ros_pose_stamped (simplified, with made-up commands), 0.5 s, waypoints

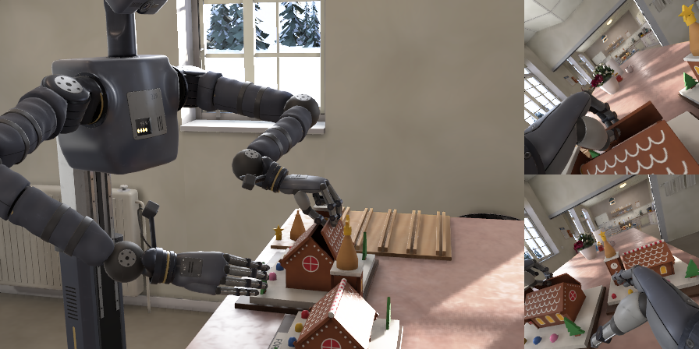R 533 -235 1024, 13 89 -44, 98 -4 20, 96, tips 15 -12 123, 21 106 124, 4 106 125, -13 107 122, -28 104 102. L 594 38 1059, 48 15 -87, -83 -25 -50, 1, tips 15 -38 124, 23 -54 125, 7 -54 125, -10 -43 55, -22 -42 51. Base. Camera 1211 -1238 1480, -51 83 -22, 85 52 -2
right_pose: {position: {x: 0.5331, y: -0.2346, z: 1.0240}, orientation: {x: -0.576, y: -0.625, z: -0.435, w: 0.298}}
right_gripper: {position: 0.0960}
right_thumb: {thumb_x: 0.0150, thumb_y: -0.0120, thumb_z: 0.1231}
right_index: {index_x: 0.0211, index_y: 0.1057, index_z: 0.1242}
right_middle: {middle_x: 0.0040, middle_y: 0.1064, middle_z: 0.1253}
right_ring: {ring_x: -0.0125, ring_y: 0.1067, ring_z: 0.1216}
right_little: {little_x: -0.0281, little_y: 0.1044, little_z: 0.1022}
left_pose: {position: {x: 0.5939, y: 0.0376, z: 1.0588}, orientation: {x: -0.776, y: 0.576, z: -0.151, w: 0.209}}
left_gripper: {position: 0.0011}
left_thumb: {thumb_x: 0.0154, thumb_y: -0.0379, thumb_z: 0.1238}
left_index: {index_x: 0.0232, index_y: -0.0539, index_z: 0.1252}
left_middle: {middle_x: 0.0066, middle_y: -0.0540, middle_z: 0.1252}
left_ring: {ring_x: -0.0097, ring_y: -0.0428, ring_z: 0.0555}
left_little: {little_x: -0.0219, little_y: -0.0419, little_z: 0.0506}
base: {forward: 0.0000, left: 0.0000, turn_left: 0.000}

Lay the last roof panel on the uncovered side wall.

right_pose: {position: {x: 0.5330, y: -0.2346, z: 1.0241}, orientation: {x: -0.576, y: -0.625, z: -0.435, w: 0.298}}
right_index: {index_x: 0.0211, index_y: 0.1056, index_z: 0.1243}
right_ring: {ring_x: -0.0126, ring_y: 0.1067, ring_z: 0.1216}
left_pose: {position: {x: 0.5884, y: 0.0358, z: 1.0590}, orientation: {x: -0.789, y: 0.586, z: -0.106, w: 0.151}}
left_gripper: {position: 0.0107}
left_thumb: {thumb_x: 0.0154, thumb_y: -0.0336, thumb_z: 0.1243}
left_index: {index_x: 0.0237, index_y: -0.0588, index_z: 0.1253}
left_middle: {middle_x: 0.0081, middle_y: -0.0594, middle_z: 0.1255}
left_ring: {ring_x: -0.0099, ring_y: -0.0422, ring_z: 0.0560}
left_little: {little_x: -0.0212, little_y: -0.0411, little_z: 0.0514}
